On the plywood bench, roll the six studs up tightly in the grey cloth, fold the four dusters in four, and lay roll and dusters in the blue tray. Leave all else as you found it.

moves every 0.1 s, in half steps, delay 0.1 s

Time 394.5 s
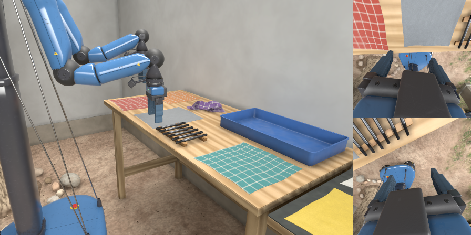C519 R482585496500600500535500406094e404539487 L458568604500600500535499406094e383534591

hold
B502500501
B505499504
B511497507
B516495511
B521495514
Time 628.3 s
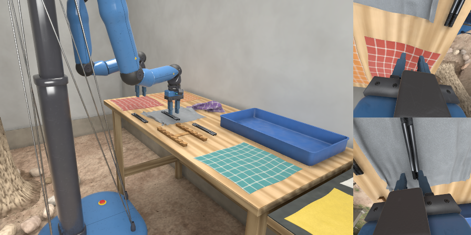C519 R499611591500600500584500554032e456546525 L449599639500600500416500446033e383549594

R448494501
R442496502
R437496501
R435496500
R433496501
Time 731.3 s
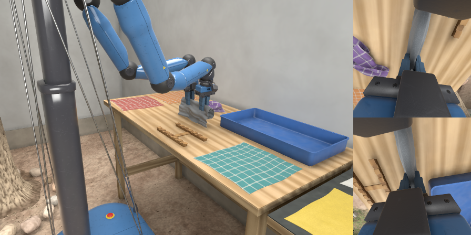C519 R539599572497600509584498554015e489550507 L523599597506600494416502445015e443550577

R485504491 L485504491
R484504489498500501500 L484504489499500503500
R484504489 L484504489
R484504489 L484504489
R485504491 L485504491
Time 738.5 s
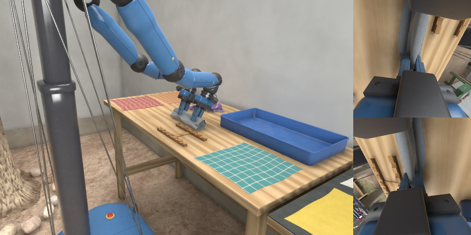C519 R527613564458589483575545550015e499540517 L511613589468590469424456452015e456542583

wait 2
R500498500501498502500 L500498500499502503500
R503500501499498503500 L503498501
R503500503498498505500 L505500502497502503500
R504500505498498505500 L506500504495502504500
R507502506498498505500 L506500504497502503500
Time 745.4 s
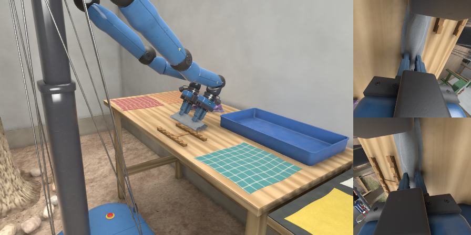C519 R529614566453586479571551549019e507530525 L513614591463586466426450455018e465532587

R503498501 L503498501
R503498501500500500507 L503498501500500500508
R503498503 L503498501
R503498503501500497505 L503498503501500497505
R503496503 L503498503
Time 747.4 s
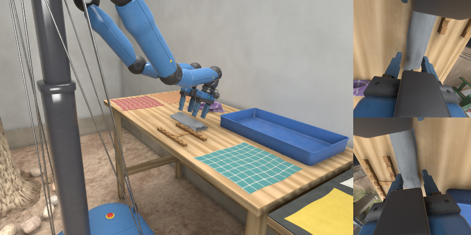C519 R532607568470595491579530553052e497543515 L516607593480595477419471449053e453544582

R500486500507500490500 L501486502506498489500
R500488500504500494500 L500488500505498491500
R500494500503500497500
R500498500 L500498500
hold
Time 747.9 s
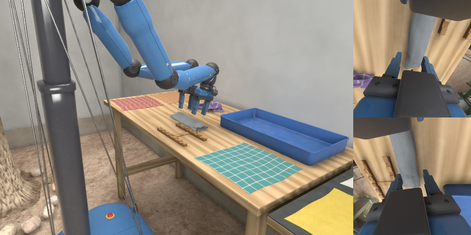C519 R532604568477597496581522554055e493547511 L516604593487597482418479447053e448547579

hold
hold
hold
R503502501500500496491 L503500503502500499492
R508504503501500493476 L507502506505502496478
R511504506501502493500 L510504507507502495500
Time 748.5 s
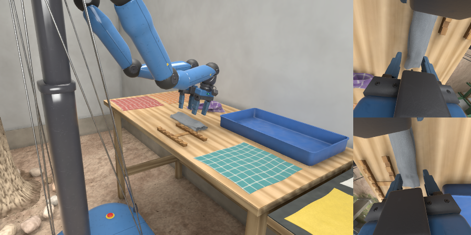C519 R533605568478597496581521554055e493547511 L517605593487598482418480447053e448547579

R511506506502502490467 L510506507508500494473
R511508506502500490500 L510508509508500494500
R511508506502500490487 L510508509509500492490
R512508508503500488500 L510508507509500492500
R510510507503500488494 L509510505508500492495
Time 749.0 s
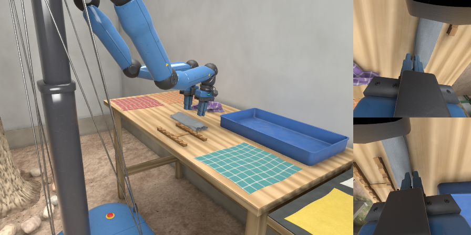C519 R536606570486599498583513554006e492547511 L519606596493599490416489446005e447548578

R508510503504500489500 L509510505506500493500
R505510502503500492500 L504510505507500495500
R503512501504500494500 L501512502507500495500
R500512500505500496500 L500512500504500494500
R499512498503500497500 L500512500502500495500
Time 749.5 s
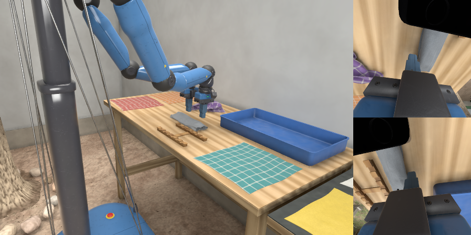C519 R538610571495600501584504554000e490549509 L521610597499600496416497446000e445549577

R500514500501500497500 L500512500
R498516501 L500514500
R500516500 L500516500
R499516498 L500516500
R499516498 L499516498
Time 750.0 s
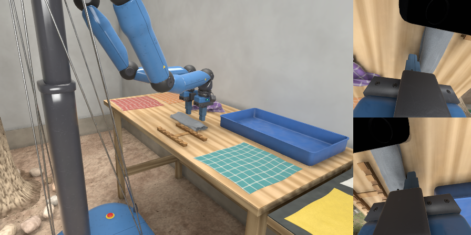C519 R538614571497600502584501555000e489549508 L521614597501600497416499446000e444550577

R498514501 L497516499
R498512501 L497514499
R499510498 L500510500
R499508498 L500506500
R497504499 L499502498
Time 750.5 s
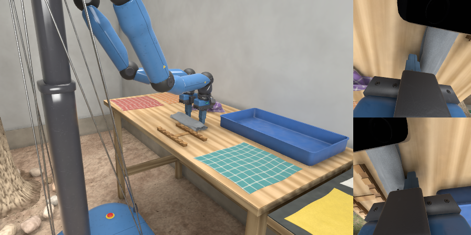C519 R538618571497600502584501555000e489549509 L521618597501600497416499446000e444550577

R497500497 L497502497
R494500496 L494500496
R494500496 L494500496
R494500496 L491500495
R492498497 L491500495
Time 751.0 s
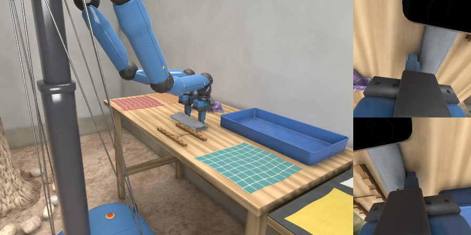C519 R537618570497600502584502555000e488550508 L520618596501600497416499446000e443551576

R491500495 L491500495
R490500493 L493500494
R490500493 L493500494
R491500495 L491498495
R494500496 L491500495
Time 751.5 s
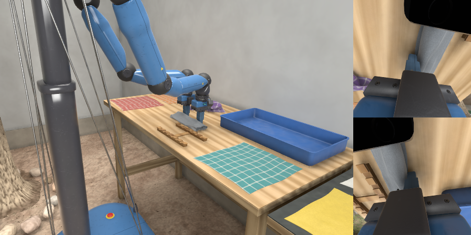C519 R534618569497600502584501555000e486551506 L518618595501600497416499446000e440552575

R497498497 L494500496
R497500497
hold
hold
hold
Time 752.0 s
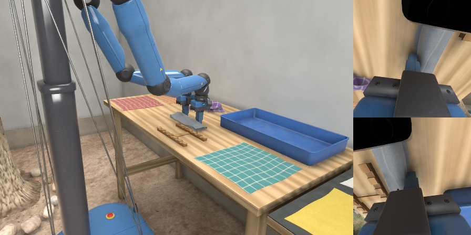C519 R533618568497600503584501555000e485552505 L517618594501600497416499446000e439552575

L497500499
R497498499 L497500497
R495498498 L494500496
R494500496 L494500496
R493500494 L492500497
R493500494 L491500495
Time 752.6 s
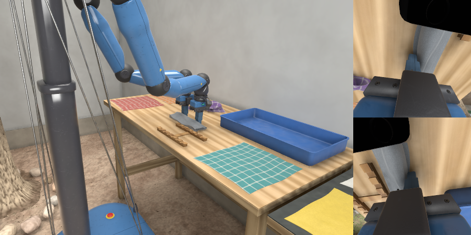C519 R533618568497600502584501555000e485552504 L516618593501600497416499446000e438553575

R494500496 L493502494
R494500496 L494500496
R495500498 L495500498
R495500498 L495500498
hold
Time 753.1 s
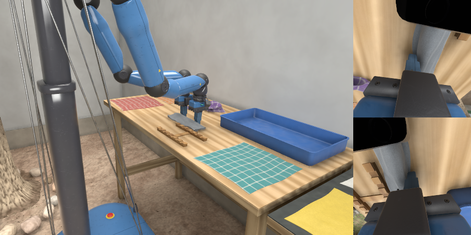C519 R531618567497600503584501555000e483553503 L514619592501600497416499446000e436554574

hold
hold
R500500500501500497500 L500500500501500497500
R500502500503500497500 L500502500503500497500
R500502500505500496500 L500502500505500496500
R503502501502500495500 L503502501504500494500
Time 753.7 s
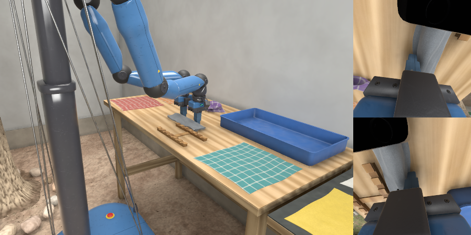C519 R531619567498600503584500555000e483554502 L514619592503600498416501446000e435554574

R503502501502500495500
R501502502 L501502502501500497500
hold
hold
R503502501 L503502501
L503504503
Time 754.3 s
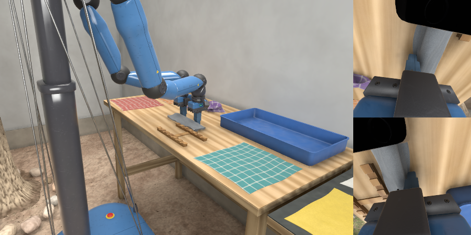C519 R531619567501600505584496555000e481554501 L514619592506600500416505446000e434555573

R505502502 L506504504
R506504504 L506502504
R510504507 L509502505
R511502506 L512504508
R512502508 L512504508
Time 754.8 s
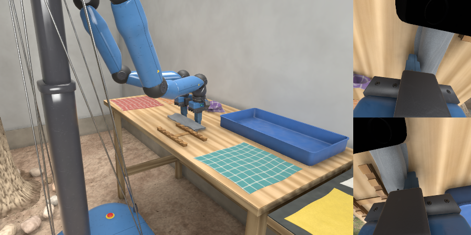C519 R532619568501600505584496555000e483554502 L516619593506600500416505446000e435554573

R513504510 L512502508
R515504509 L513502510
R515502509 L515504509
R515502509 L515504509
R514504507 L515500509
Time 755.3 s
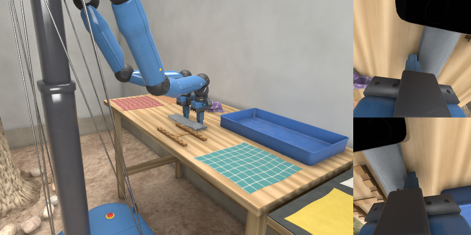C519 R535619570501600505584496555000e485552505 L518619595506600500416505446000e439553575

R512502508 L515500509
R512502508 L511502506
R510502509 L509502505
R510502507 L510500507
R510498507 L510498507
